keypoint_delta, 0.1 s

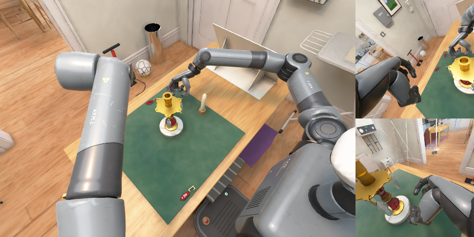R -18 631 527, -12 68 -72, -93 17 31, 16, tips 17 24 108, 26 69 109, 6 44 75, -13 40 66. L -210 415 362, 0 100 1, 27 1 -96, 10, tips 17 -28 108, 26 -65 109, 6 -44 75, -13 -40 66. Camera 762, -3 84 54, 100 3 0

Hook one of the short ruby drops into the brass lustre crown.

R484506527500542546498543564t500500500i500500500m500500500r500500500 L500500500501501495498501503t500500500i500500500m500500499r500500500
